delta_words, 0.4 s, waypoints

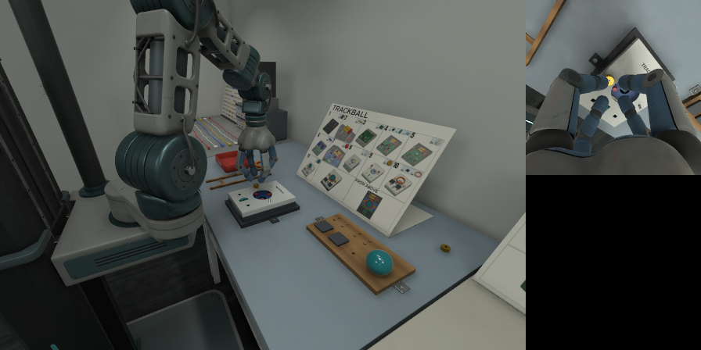R -24 329 665, 0 100 0, 45 0 -89, 28, tips 0 -23 157, 24 0 157, 0 24 158, -24 0 157. Base. Camera 1224, -1 45 90, 100 2 0

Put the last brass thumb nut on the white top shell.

R right 119 up 22 near 102 tipnear 1 ccw 3 close 1t500500500i500500500m500500500r501500500 B500500500
